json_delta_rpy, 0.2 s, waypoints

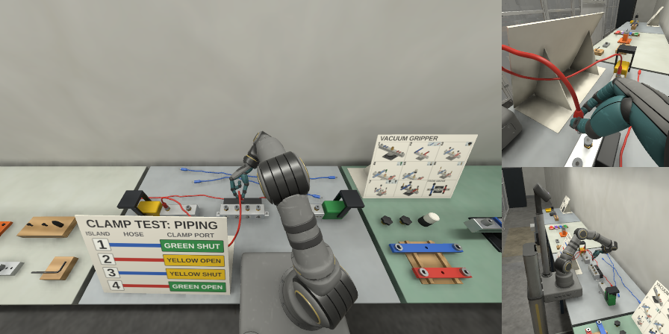R 350 196 166, -68 -9 -72, -10 99 -4, 1, tips 16 30 104, 13 50 105, 6 38 52. Base. Camera 18 159 700, 66 0 -75, -1 -100 0

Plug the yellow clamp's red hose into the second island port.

{"arm": {"position": {"x": 6.1, "y": 18.0, "z": -28.0}, "rotation": {"roll": -0.1, "pitch": 3.5, "yaw": -1.5}, "grip": 0.01, "thumb": {"thumb_x": 1.5, "thumb_y": 24.0, "thumb_z": -11.0}, "index": {"index_x": 4.8, "index_y": -23.9, "index_z": -11.7}, "middle": {"middle_x": 0.0, "middle_y": -0.5, "middle_z": 0.7}}, "base": {"forward": -0.1, "left": 0.1, "turn_left": 0.0}}
